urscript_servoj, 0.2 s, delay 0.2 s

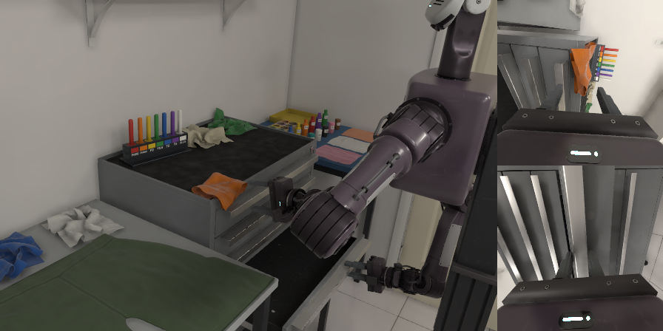R joints -19 4 -55 37 74 31 -35, 255 -151 636, 98 -1 -20, -20 0 -98, 28. L joints 30 69 -95 134 64 -31 -55, 452 191 986, 96 -14 -24, 24 -4 97, 66. Torso joints 764. Base. Camera -105 1159 1545, 48 -79 -39, -84 -54 7
servoj([-0.3236, 0.0684, -0.9638, 0.6486, 1.2939, 0.5404, -0.6161]) # right
rq_move(191) # right
servoj([0.5228, 1.2109, -1.6623, 2.3305, 1.1151, -0.5372, -0.9658]) # left
rq_move(102) # left
set_torso([0.764])
set_base([0.000, 0.000, 0.0000])

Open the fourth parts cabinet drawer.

servoj([-0.3600, 0.0606, -0.9576, 0.6389, 1.3202, 0.5634, -0.6026]) # right
rq_move(255) # right
servoj([0.5217, 1.2102, -1.6634, 2.3289, 1.1166, -0.5349, -0.9658]) # left
set_base([0.000, 0.000, -0.0003])
